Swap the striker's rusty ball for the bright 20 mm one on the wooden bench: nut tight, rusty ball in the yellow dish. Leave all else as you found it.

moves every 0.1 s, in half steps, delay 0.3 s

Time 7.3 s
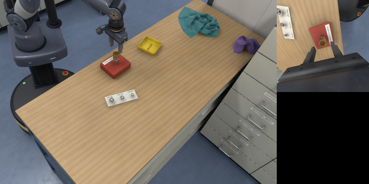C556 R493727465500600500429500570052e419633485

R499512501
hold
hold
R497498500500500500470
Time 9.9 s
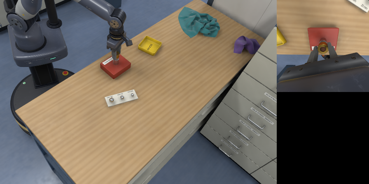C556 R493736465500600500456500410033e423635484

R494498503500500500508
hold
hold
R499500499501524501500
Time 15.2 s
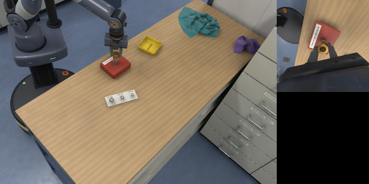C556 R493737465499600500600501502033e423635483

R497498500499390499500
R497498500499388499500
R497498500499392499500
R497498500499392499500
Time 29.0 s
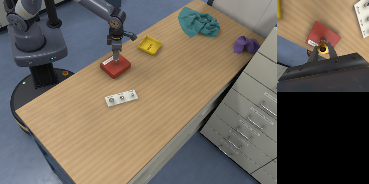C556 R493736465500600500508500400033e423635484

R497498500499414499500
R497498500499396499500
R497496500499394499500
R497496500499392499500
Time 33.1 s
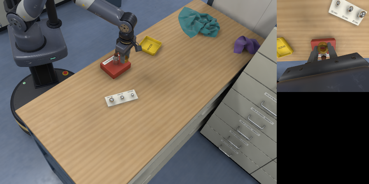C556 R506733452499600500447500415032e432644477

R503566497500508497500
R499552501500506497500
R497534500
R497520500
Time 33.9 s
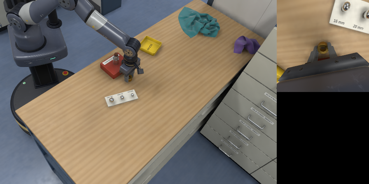C556 R512760446500600500439500421032e444658471

hold
hold
R497498500500500500500
hold
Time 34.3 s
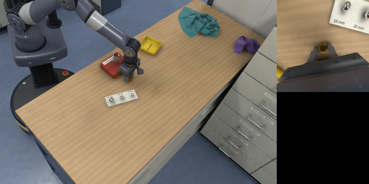C556 R512760446500600500439500421034e444658471

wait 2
R499482501
R499464501497500497500
R497446500490500487500
R496432501483500478500
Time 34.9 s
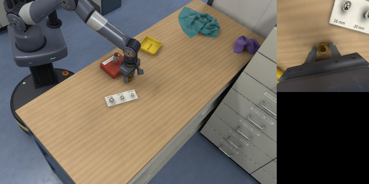C556 R512761446500600500439500421045e444658471

R492424506481500473500
R490424510480500472486
R483428514478500473500
R478428520478498473500
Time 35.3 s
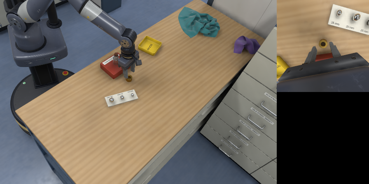C556 R512748447512599491439500421045e438649474

R471434527480498472500
R462444533480500472500
R454456539478500473500
R451468545478500473500
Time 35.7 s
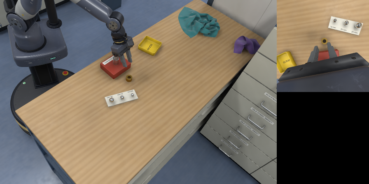C556 R508732450532591476440500420031e422635482

R453482543480500475500
R454492542483500478500
R458500537484500479500
R459506533486500480500
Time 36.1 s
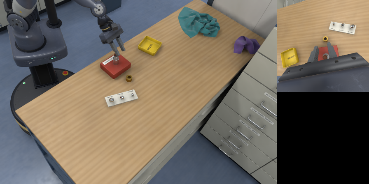C556 R498724459551577462440500420031e406626491

R471512524490500485500
R485516513496500490500
R494514503
hold
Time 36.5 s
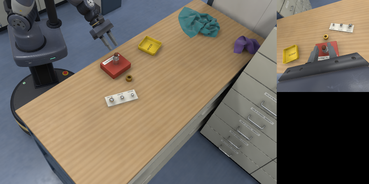C556 R490724467561565455441499420031e398624495

hold
R499500499
R506508494
R514518488
R520526483
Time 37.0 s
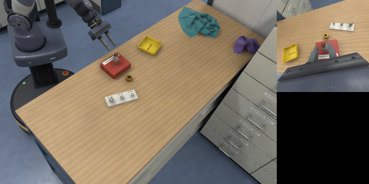C556 R489727468563562453441500420031e400624496

R522530480
R517522483499500499500
R508514491
R501504496
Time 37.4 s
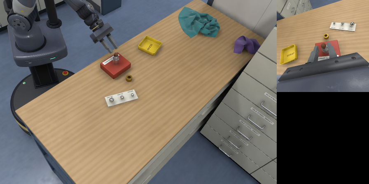C556 R492730466563562453441500419031e405626495

R500500497
hold
R497500500500500500477
hold
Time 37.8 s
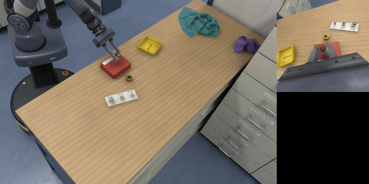C556 R495734464564561453441500419031e411628494

hold
hold
hold
hold
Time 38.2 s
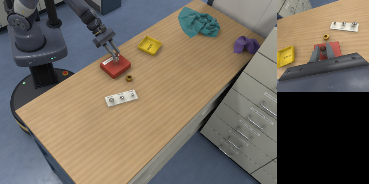C556 R495734464564561453441500419021e411628494

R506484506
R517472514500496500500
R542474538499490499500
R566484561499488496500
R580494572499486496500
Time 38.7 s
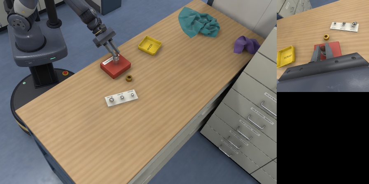C556 R495733465564561453441500419018e410628494

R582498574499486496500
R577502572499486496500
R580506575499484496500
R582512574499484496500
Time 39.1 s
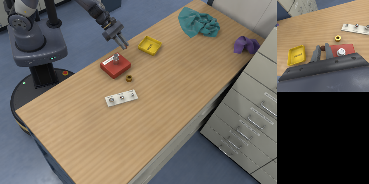C556 R509730476568560458448500415018e415630498

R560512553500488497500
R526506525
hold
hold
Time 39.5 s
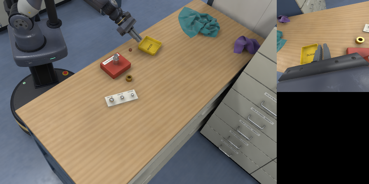C556 R527731492574557465457500410007e426637504

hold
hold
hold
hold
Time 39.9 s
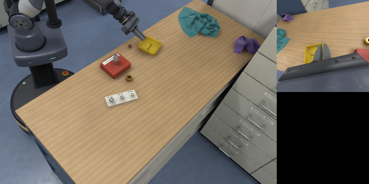C556 R530732496575557467459500409007e428638505

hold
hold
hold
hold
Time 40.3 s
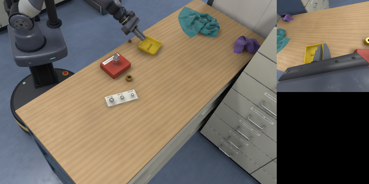C556 R530732496575557467459500409007e428638505

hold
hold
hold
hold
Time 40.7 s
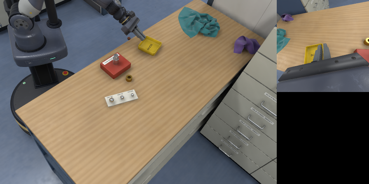C556 R530732496575557467459500409007e428638505

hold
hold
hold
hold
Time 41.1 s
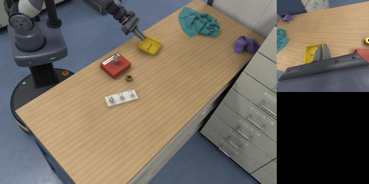C556 R530732496575557467459500409007e428638505

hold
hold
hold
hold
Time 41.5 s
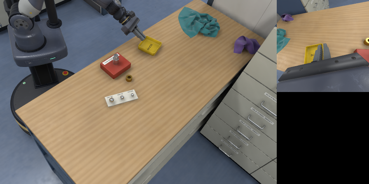C556 R530732496575557467459500409007e428638505

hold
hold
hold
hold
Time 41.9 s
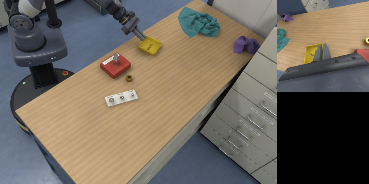C556 R530732496575557467459500409007e428638505

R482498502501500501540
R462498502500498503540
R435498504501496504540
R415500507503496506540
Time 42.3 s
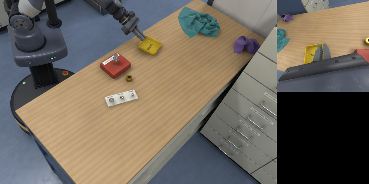C556 R530732496575557467459500409007e428638505

R405500508503496506532
R407500507503496506500
R428500502501496504500
R451500502501498504500
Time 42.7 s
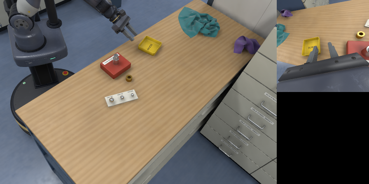C556 R517732497574560469461500408036e420633505

R476500502
hold
R499500499
hold
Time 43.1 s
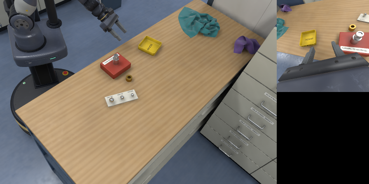C556 R501732498573562472464500407059e410628504

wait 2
R493502513500496503500
R488506527502492507500
R479510544504490510500
R474514556506488514500
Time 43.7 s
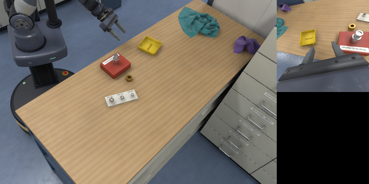C556 R501732498572563472464500407059e409628504

R477512550504488513500
R483508534503490508500
R490504516
hold
